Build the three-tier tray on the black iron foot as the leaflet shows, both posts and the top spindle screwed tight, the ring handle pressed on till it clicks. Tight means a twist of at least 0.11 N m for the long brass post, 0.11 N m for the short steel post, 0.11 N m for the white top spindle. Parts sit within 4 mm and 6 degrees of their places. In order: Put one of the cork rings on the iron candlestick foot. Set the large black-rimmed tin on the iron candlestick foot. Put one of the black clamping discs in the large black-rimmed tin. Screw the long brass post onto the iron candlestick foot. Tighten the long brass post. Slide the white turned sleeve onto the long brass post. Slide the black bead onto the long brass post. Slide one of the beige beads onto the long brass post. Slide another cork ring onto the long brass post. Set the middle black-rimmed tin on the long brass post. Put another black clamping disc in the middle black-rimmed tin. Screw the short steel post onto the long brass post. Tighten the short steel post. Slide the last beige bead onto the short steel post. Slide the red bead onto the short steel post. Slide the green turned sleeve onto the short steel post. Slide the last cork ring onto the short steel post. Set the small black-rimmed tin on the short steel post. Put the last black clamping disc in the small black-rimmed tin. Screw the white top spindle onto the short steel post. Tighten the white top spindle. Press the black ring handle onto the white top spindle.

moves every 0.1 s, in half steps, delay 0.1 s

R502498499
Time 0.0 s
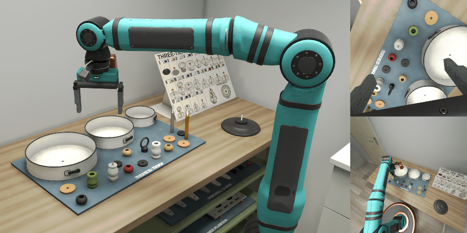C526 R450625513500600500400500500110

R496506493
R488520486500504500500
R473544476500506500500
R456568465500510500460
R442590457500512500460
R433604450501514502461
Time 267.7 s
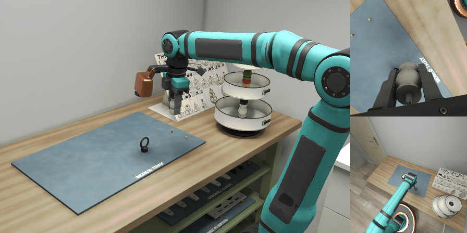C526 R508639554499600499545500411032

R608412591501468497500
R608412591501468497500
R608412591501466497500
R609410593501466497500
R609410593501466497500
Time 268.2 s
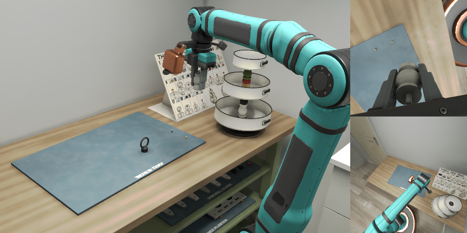C526 R528622571499600499563500422032

R609412593501466497500
R609412593501466497500
R609412593501466497500
R607416594501466497500
R606424592501468497500
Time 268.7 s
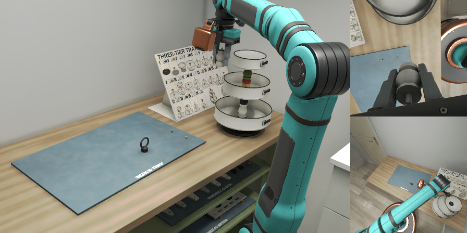C526 R548606589499600499579500439032

R606442592502468499500
R609466593502466499500
R602494585502468499500
R586522573501472497500
R565540555501480497500
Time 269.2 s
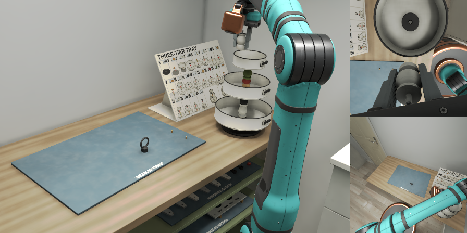C526 R568596606499600500590501457032

R543546536
R525540520
R512524509500496500500
hold
hold
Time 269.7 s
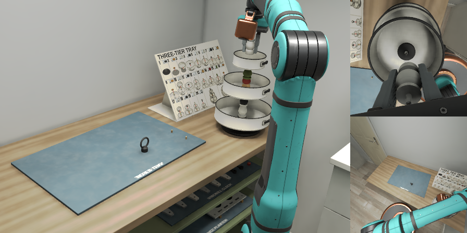C526 R577603614500600500594500465032

hold
hold
R504506507502500499500
R507516517
R508526523
R507532521502500499500
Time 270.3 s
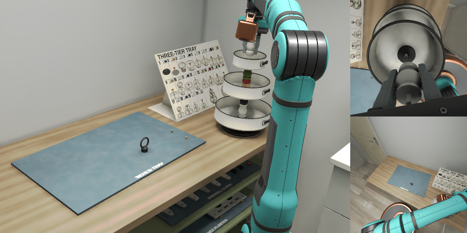C526 R577605615500600500594500466032

R503530514
R501526506
R501524502
R500520500
R501514497
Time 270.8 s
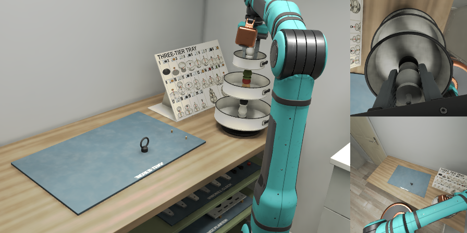C526 R578610618500600501594500466032

R501508497
hold
hold
R501502497500546500500
R501502497500590500500
